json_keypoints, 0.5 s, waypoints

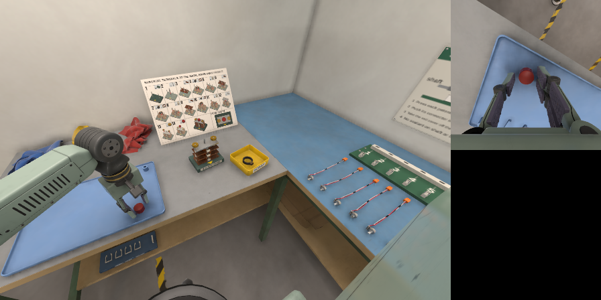R 626 44 834, 0 0 -100, -38 92 0, 41. Base. Camera 228 -44 1318, 65 -39 -65, -52 -86 0
{"arm": {"points": [627.0, 43.9, 953.6, 638.3, 15.7, 833.5, 614.7, 72.4, 833.7]}, "base": [0.0, 0.0, 0.000]}

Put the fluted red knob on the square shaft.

{"arm": {"points": [626.0, 44.2, 949.4, 630.4, 34.1, 829.5, 622.2, 53.9, 829.4]}, "base": [-0.4, 0.2, 0.000]}
